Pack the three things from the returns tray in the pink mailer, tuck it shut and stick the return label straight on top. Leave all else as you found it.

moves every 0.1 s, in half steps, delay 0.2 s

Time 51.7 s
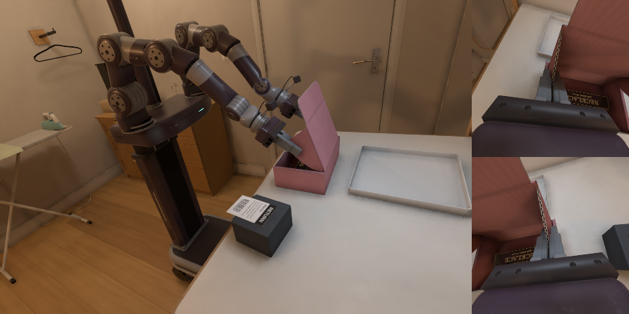C529 R532593405572555457448501414006e443512444 L558593454574556462455500411006e478510508

R487520509487500475500 L486516504487500475500
R490518506490500480500e521524499 L490514504490500480500
R493512504494500490500 L492506503492500488500
hold
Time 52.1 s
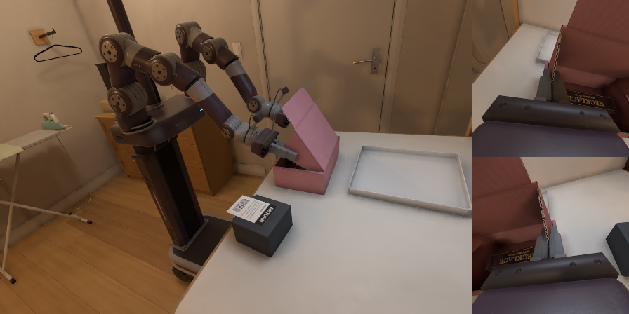C529 R529597407581535452449501414006e441522445 L555597455583536457455499411006e475521509

R497504502
hold
R498498501500500500500
L498498501
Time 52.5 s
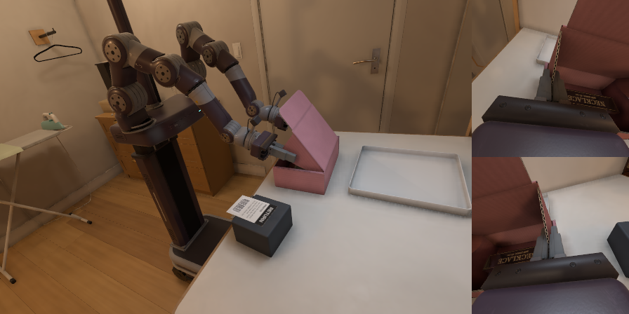C529 R529598407582531452449501414006e443523445 L554598456584532457455498411006e475524509

hold
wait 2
R498498501500500500516
hold
hold
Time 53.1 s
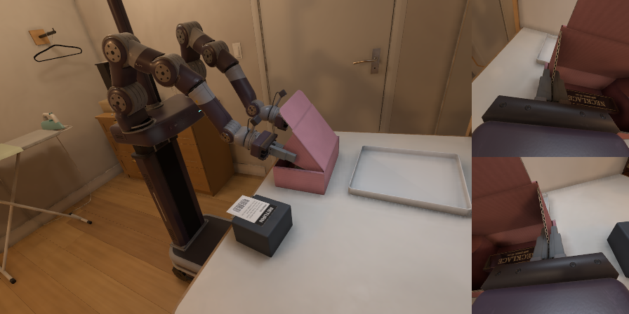C529 R529598407582531452449501414006e443523445 L554598456584532457455498411006e475523509

R497498499
R494500502502500503500
R487502506506498513500
R480502510510498520500
R477502512514498526503
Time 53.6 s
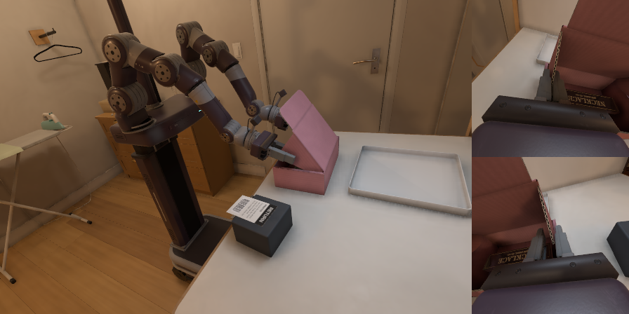C529 R528598407581533452449501414022e443522445 L554598456584532456455498411006e475523509

R472502516515496531500
R464504518517498530500
R457506506517500530493
R450502482516500528500
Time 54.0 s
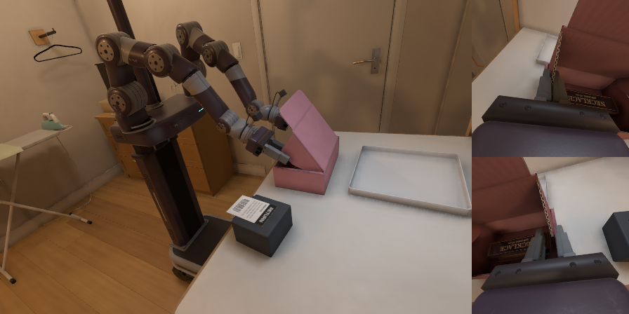C529 R522599411573554459451500413025e439511446 L554598456584532456455498411006e475523509

R452496455513498525492e487464468 Le498502501
R460484430511496521500e475480464
R479462426509492518490
R496438438506484513500
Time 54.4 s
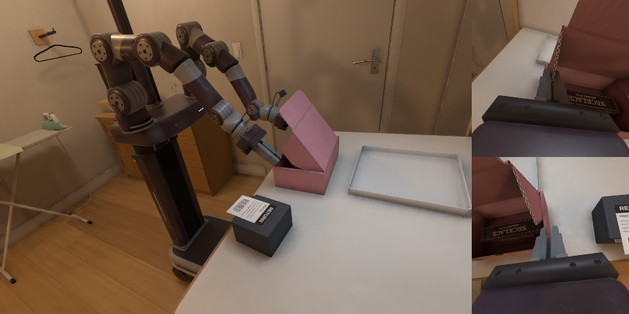C529 R514600407562570465451500413009e436505442 L554598456584532456454498411006e475524509

R513424454504476507500e480496480 Le504498495
R520426473502470503500e494490480 L498498501e506498494
R526430488500466500500
R524436497499466498500
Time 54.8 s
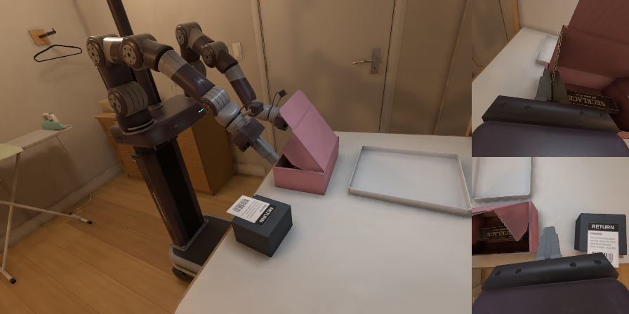C529 R513588393558578476462500407000e429505437 L554598456584532456454498411006e474524509

R522436498500466496500
R521438499500466496500
R522440500501466497500
R523440507501466497500
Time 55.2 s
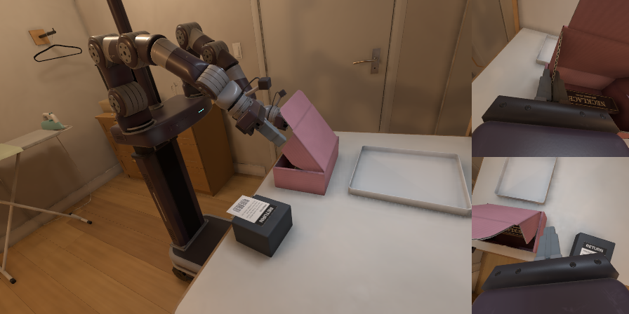C529 R518574391563577492488500401000e429504433 L554598456584532456454498411006e475524509

R530448524500466496500e523490483
R538460552500468496500
R543474575501474497500
R543488589501482497500
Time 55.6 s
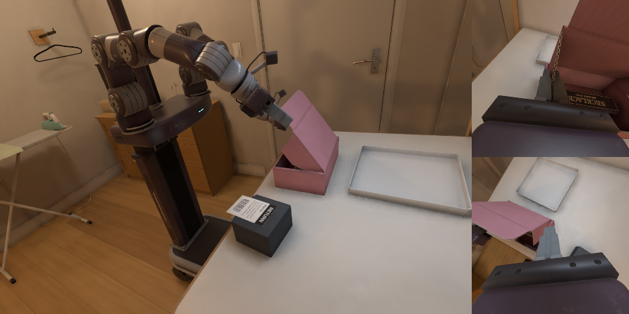C529 R524561393565576509514500401000e433503429 L554598456584532456454498411006e475523509

R543494593501484497500
R542496595499484498500
R539498594500486500500
R532502591502490499500
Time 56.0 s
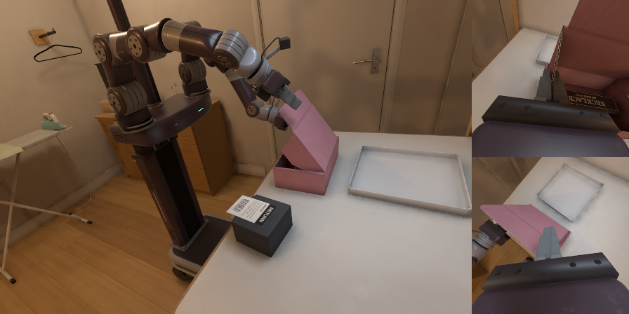C529 R534558411563575520530500405000e438502433 L554598456584532456454498411006e475523508

R524510589501494497500
R516514585
R502518565
R481524541
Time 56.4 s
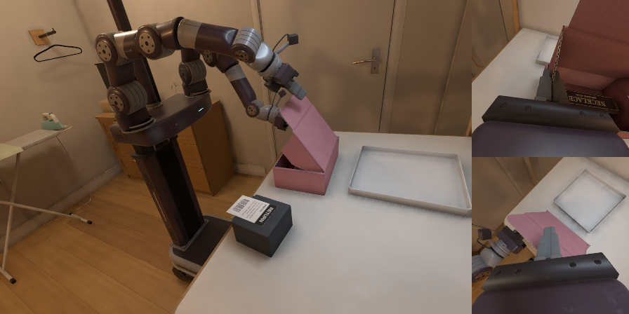C529 R542559432562575525538499407000e442501440 L554598456584532456454498411006e475523508

R470532524
R472538516
R477544512
R484552508
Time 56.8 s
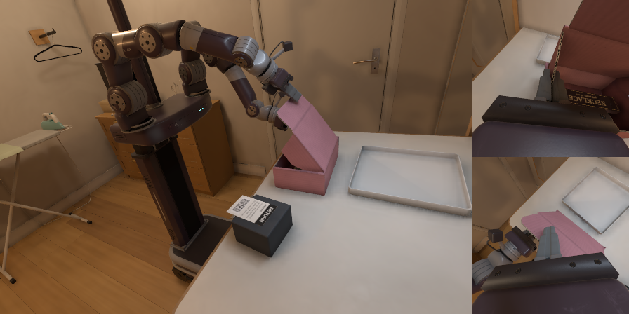C529 R539564442563574525538499407000e439501445 L554598456584532456454498411006e475524509

R494554502
R502554499
R507548496501500502500
R509538492
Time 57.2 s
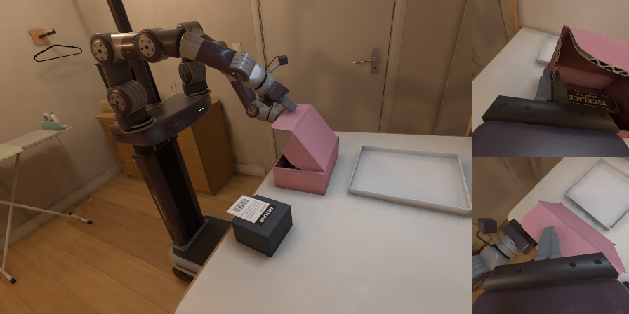C529 R536574444563574525538499408000e438504446 L554598456584532456454498411006e475524508

R508526497504504502500
R502512511508510505500
R499502524514516507500
R502492532520522509500
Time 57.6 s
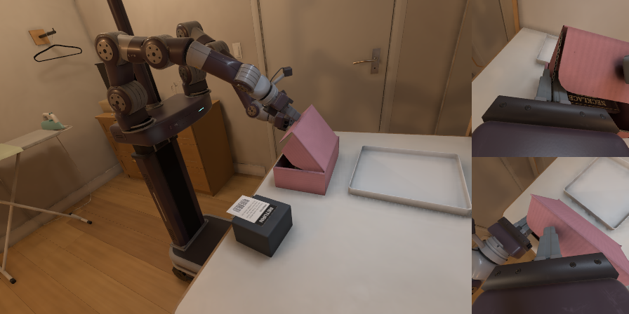C529 R539581443563574526537501407000e442509444 L554598456584532456454498411006e475524508

R505486530523526509500
R507482519523526509500
R504480514523526509500
R498478515523526509500
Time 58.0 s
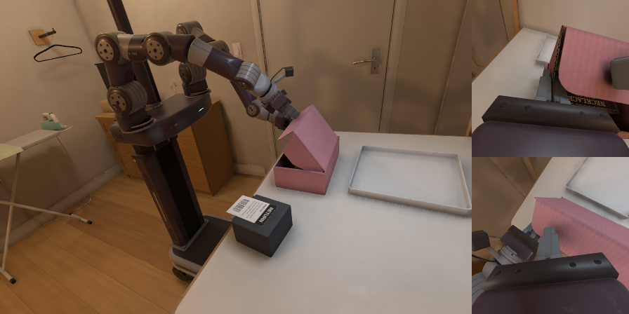C529 R539580448562574525521515404000e442506447 L555598456584532457455498411006e475523508

R494480516519524507500 L496500500499502498516
R490484514516520506500
R489490509512512504500 L495498503504500502500
R493496504 L490498506509502511500
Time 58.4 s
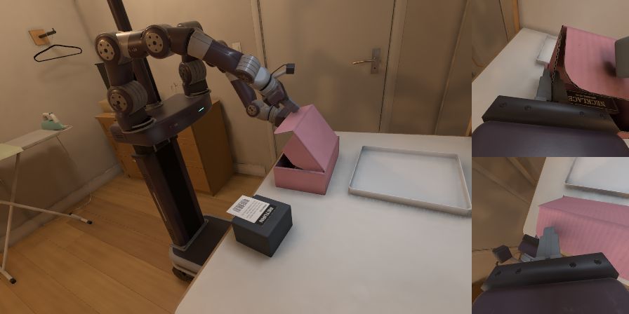C529 R539576451562575525501531405000e442502448 L554598456584532456454498411008e475523509

R497498502 L482500509512504519500
R497498502500500500500 L478500514515502524500
L473502517518502529500
L464506521518502531500
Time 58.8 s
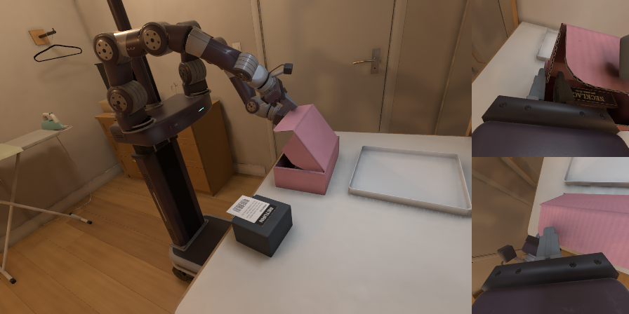C529 R538575452562574526495536407000e441500449 L552598457580543457453500412022e474517510

L470506531517500530496
L487510546516500528500
L505510552510500527494
Re504494500 L517506549505500523500
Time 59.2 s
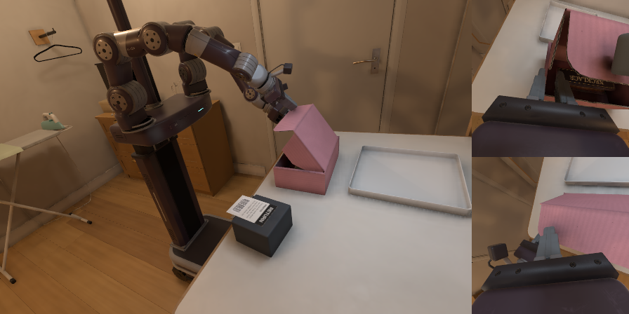C529 R538575452562574526495536407000e441500449 L546599463568564463452501412018e473508513

L522506550503500519500
L517502537499500517500e497524533
L504496514491500515500e505508516
L501490494484502512500e514494507
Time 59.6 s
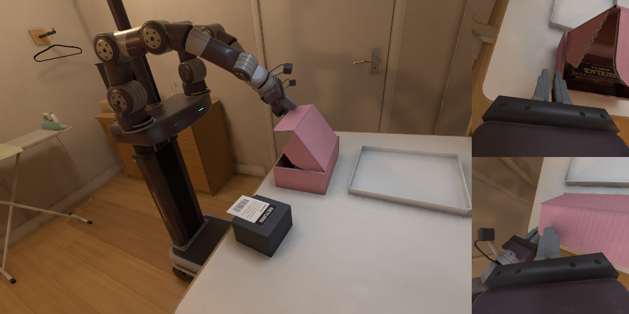C529 R538575452562574526495536407000e442499449 L549601472557575466452496412012e474509519

L502488492485502510500
L504490495483500514500
L503488493477502520496e523498509
L498496485477502520500e525500503
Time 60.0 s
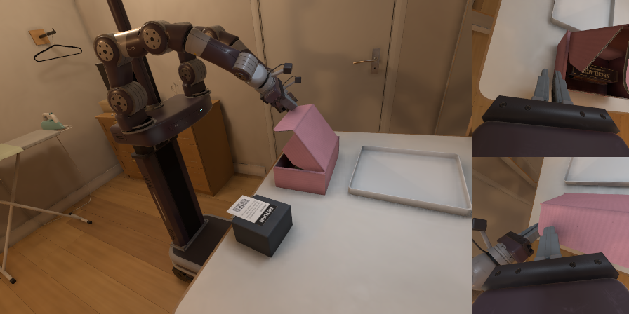C529 R538575453562574526495536407000e441500449 L550600473548577457453481414012e476510522

Re502502499 L491504475481502515494e525502494
L484516468489502509500
L481526470
L484524479
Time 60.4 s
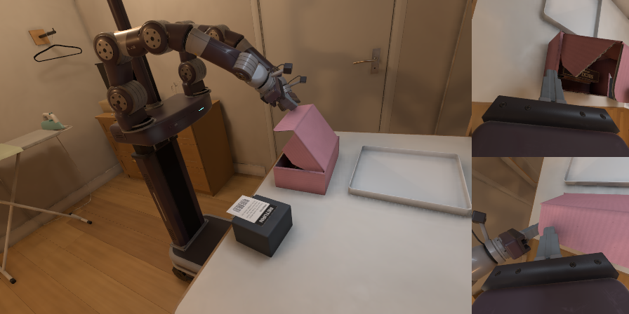C529 R538575453562574526495536407000e441499449 L550599469538575446455463418000e480510522

Re502504499 L491518489499500498500e504514491
L495510496
hold
L498498501
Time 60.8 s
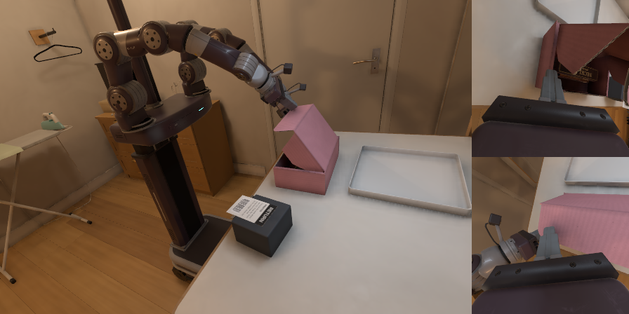C529 R538575453562574526495536407000e441500449 L547605464537574444456461419000e481513520

hold
L498498501
hold
hold
R497498499
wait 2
L497500499
L497506499
L498510501
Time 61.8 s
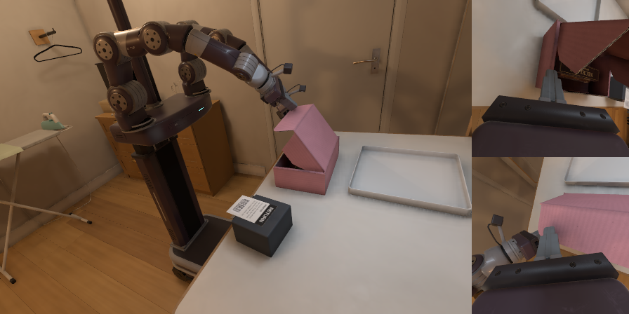C529 R538575453562574526495536407000e441500449 L547605465537574444455461419000e481514520

L498512501
L498516501
hold
hold
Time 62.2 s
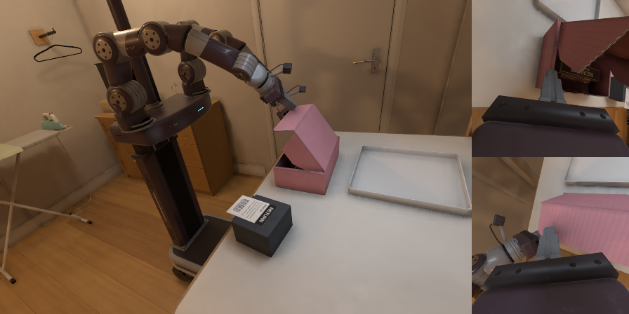C529 R538574453562574526495536407000e441500449 L547606464537573443455461420000e481515520

hold
hold
R494510502 L497516502
R489522505
R484534508
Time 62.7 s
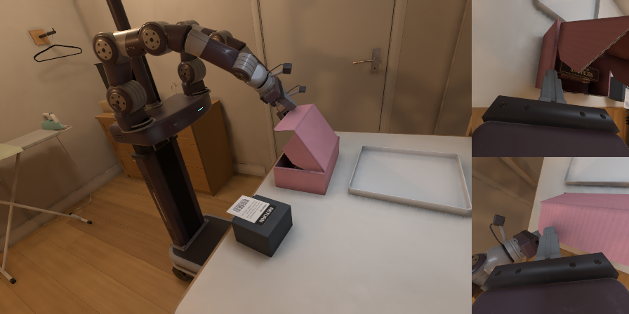C529 R538575453562574526495536407000e441500449 L547606464537573443455460420000e482516520

R483540511500502500500 L498518501
R490544506
R500546500 L498516501
R508546495
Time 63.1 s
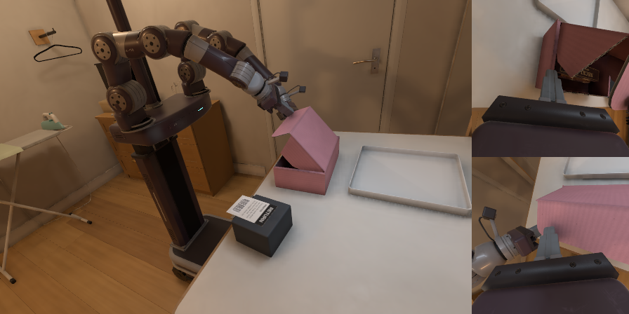C529 R534581454562574525495536407000e440503449 L547606464537573443455460420000e482516520

R513546491
R512546492
R510544494
R503542498
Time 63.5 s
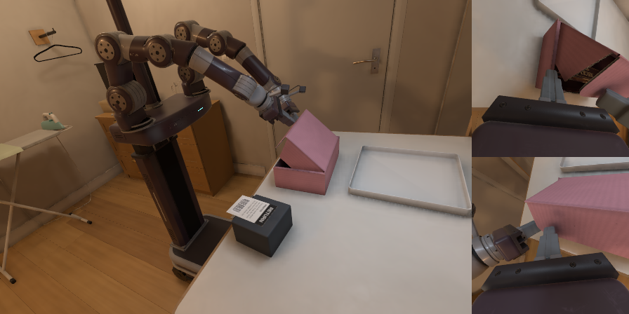C529 R536592454562574526495537407000e444512448 L547606464537573443455461420000e482516520

R496538500
R492534503
R493534504
R495530503
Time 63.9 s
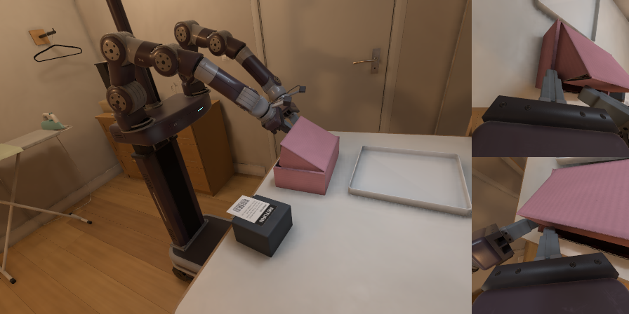C529 R536600454562574526495537407000e445517448 L547606464537573443455460420000e482516520

R498522501
R500512500
hold
hold
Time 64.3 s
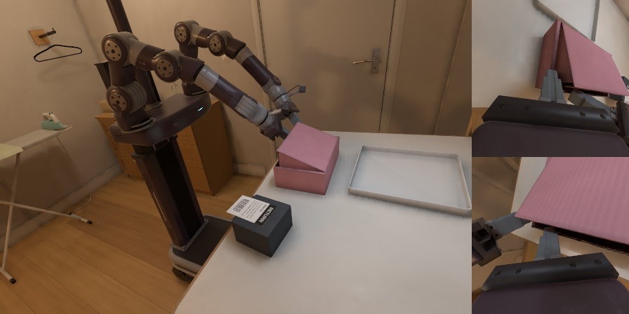C529 R534606455562574525495536407000e444521449 L547606464537573443455460420000e482516520

hold
R490498506 L497518502
R474492512498500501500 L498514501
R465484501491496501500 L503496505
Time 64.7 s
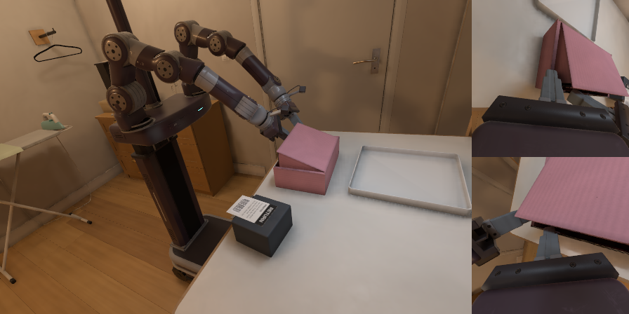C529 R534606455562574525495536407000e444521449 L547606464537573443455460420000e482516520

R461480487481492500500 L509472506
R465476468474488500500 L516448499505510497500
R468476454468486499500 L517442496509520492500
R473478446467486500500 L518452491512526490500
